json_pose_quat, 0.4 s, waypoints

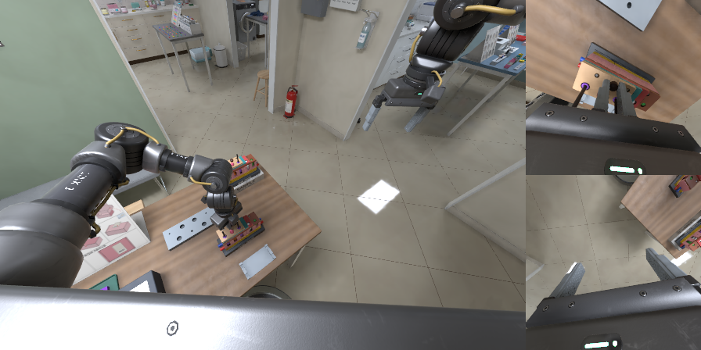R 560 -337 1316, 0 0 -100, 0 100 0, 110. L 404 144 945, 0 0 -100, 80 -61 0, 14. Base. Camera 126 3 1621, 62 3 -78, 4 -100 0
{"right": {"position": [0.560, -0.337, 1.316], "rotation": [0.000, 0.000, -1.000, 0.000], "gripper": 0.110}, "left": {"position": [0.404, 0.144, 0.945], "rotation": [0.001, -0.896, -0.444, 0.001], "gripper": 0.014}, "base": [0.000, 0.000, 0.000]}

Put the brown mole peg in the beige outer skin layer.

{"right": {"position": [0.560, -0.337, 1.315]}, "left": {"rotation": [0.000, -0.896, -0.444, 0.001], "gripper": 0.029}}
